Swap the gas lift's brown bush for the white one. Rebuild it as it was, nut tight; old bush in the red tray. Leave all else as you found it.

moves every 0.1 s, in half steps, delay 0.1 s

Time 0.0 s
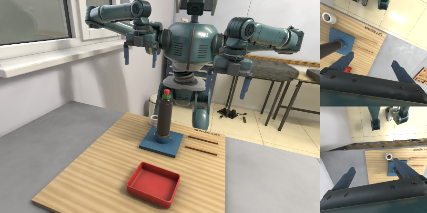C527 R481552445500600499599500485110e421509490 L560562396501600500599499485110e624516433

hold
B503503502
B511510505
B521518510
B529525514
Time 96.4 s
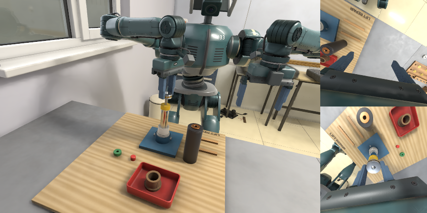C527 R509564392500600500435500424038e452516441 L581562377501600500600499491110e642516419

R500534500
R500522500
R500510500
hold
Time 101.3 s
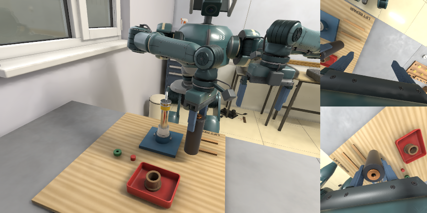C527 R533575371500600500435500424049e482521425 L581562377501600500600499491110e642516419

R485396514
R480396517
R473400523
R468406530
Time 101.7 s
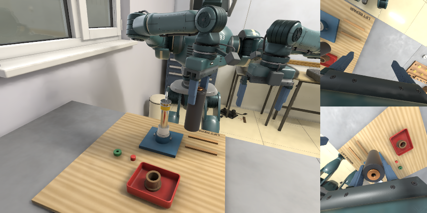C527 R530553373500600500435500424049e480511428 L581562377501600500600499491110e642516419

R458412537
R450420543e456446541
R441434552e444450549
R437450557e436458555
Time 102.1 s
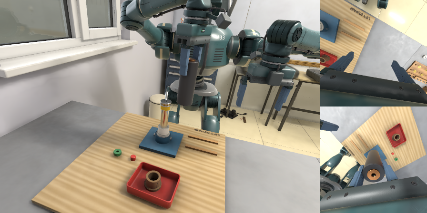C527 R522535381500600500435500424049e473502434 L581562377501600500600499491110e642516419

R443480551e440478549
R456506538e450496534
R477530521e466512517
R492544506
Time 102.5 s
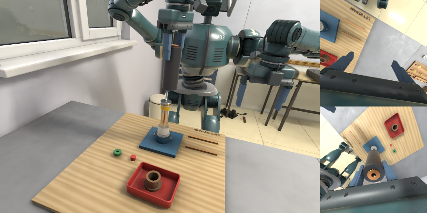C527 R510530391500600500435500424049e460497444 L581562377501600500600499491110e642516419

R500544500
R502534499
R500520500
R500510500
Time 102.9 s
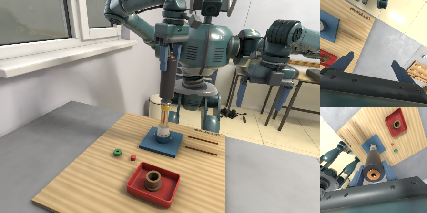C527 R509539392500600500435500424049e457500444 L581562377501600500600499491110e642516419

hold
hold
hold
R501512502
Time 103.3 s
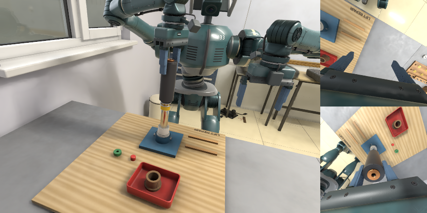C527 R509541392500600500435500424049e457501444 L581562377501600500600499491110e642516419

R501524502
R499526503
R499518503
R501508502
